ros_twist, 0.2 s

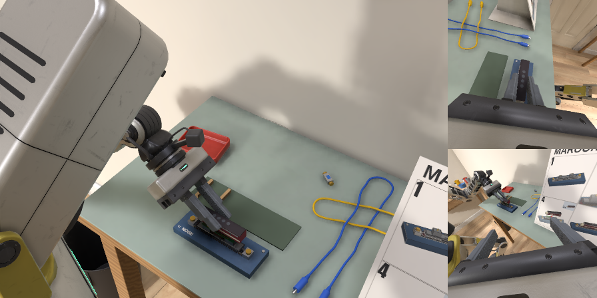R 308 -289 199, 40 82 -41, 90 -44 0, 110. L 363 103 66, 24 -75 -61, -95 -31 0, 19. Base. Camera 71 -372 759, 40 61 -69, 82 -57 -3

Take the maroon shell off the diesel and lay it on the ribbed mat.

right_twist: {linear: {x: 0.000, y: 0.000, z: 0.000}, angular: {x: 0.00, y: 0.00, z: 0.00}}
right_gripper: {position: 0.110}
left_twist: {linear: {x: 0.117, y: 0.006, z: 0.028}, angular: {x: 0.00, y: 0.00, z: 0.00}}
left_gripper: {position: 0.011}
cmd_vel: {linear: {x: 0.000, y: 0.000}, angular: {z: 0.00}}
